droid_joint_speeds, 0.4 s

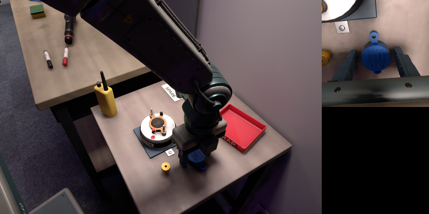R joints 24 41 -1 102 2 38 76, 534 -217 16, 1 0 -100, 98 -21 0, 59. Torso joints 360. Base. Camera 281 -396 511, 44 53 -73, 75 -66 -2

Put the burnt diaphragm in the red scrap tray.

[-0.03, -0.17, -0.02, 0.01, 0.00, 0.16, 0.01, 0.46, 0.000, 0.000, 0.000, 0.000]
